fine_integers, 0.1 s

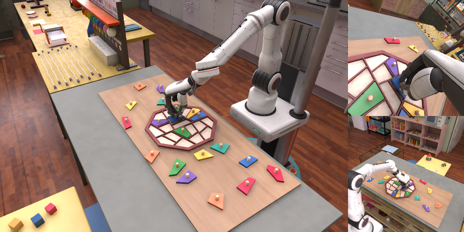R 576 -59 59, -1 -1 -100, 48 -88 0, 1, tips 21 53 177, 34 79 178, 9 73 178, -14 59 86, -31 57 78. Base. Camera 1097 796 797, -41 -69 -60, -85 52 -1
57628,-5922,5895,30348,7824,-177,129,2112,5339,17666,3390,7909,17815,874,7286,17794,-1379,5862,8645,-3078,5701,7827,0,0,0

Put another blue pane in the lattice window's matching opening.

57641,-5938,5200,30342,7824,-158,0,2136,5764,17555,3305,7546,17699,866,7156,17697,-1408,5806,8695,-3042,5698,7811,-8,-10,1
